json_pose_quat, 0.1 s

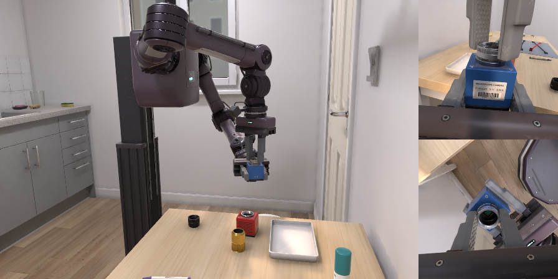R 399 -269 936, 0 -1 -100, -88 48 0, 29. L 403 -283 883, 27 -96 0, -96 -27 0, 45. Camera 507 -1215 1187, -25 95 -20, 97 25 -3
{"right": {"position": [0.399, -0.269, 0.936], "rotation": [0.003, 0.509, -0.861, 0.001], "gripper": 0.029}, "left": {"position": [0.403, -0.283, 0.883], "rotation": [0.429, 0.564, -0.424, 0.564], "gripper": 0.045}}

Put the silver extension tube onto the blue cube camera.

{"right": {"position": [0.399, -0.269, 0.934], "rotation": [0.000, 0.296, -0.955, 0.002], "gripper": 0.000}, "left": {"position": [0.402, -0.284, 0.884], "rotation": [0.428, 0.564, -0.425, 0.564], "gripper": 0.035}}
